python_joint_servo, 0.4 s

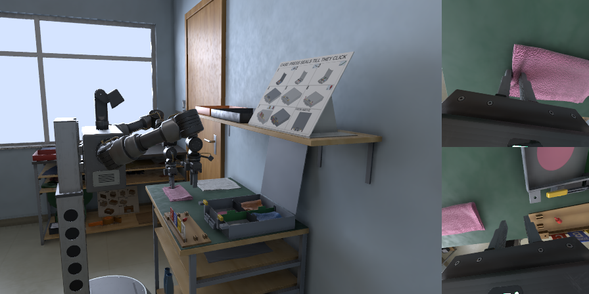R joints 120 37 -111 123 -71 19 -3, 449 -232 923, 0 7 -100, -3 -100 -7, 35. L joints 108 26 -124 121 -52 2 1, 444 160 799, 0 -14 -99, -1 -99 14, 18. Torso joints 616. Base. Camera -53 -1699 1381, 40 90 -17, 91 -40 1
right.servo_j([2.095, 0.650, -1.943, 2.147, -1.240, 0.326, -0.061])
right.gripper.move(0.035)
left.servo_j([1.892, 0.449, -2.160, 2.111, -0.907, 0.027, 0.010])
left.gripper.move(0.018)
torso.move(0.616)
base.move(0.000, 0.000, 0.000)

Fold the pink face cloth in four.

right.servo_j([2.095, 0.649, -1.943, 2.144, -1.240, 0.327, -0.063])
left.servo_j([1.889, 0.431, -2.160, 2.107, -0.915, 0.023, 0.028])
left.gripper.move(0.012)
